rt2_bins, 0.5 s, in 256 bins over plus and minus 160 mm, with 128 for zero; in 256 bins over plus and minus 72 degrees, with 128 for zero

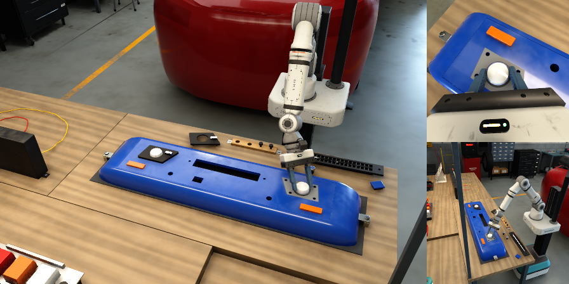R 659 133 94, 51 38 -77, 60 -80 1, 49. Base. Camera 1667 212 1060, -73 -30 -62, -36 93 -2

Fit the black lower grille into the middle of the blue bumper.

0 127 129 142 128 128 129 75 128 128 128
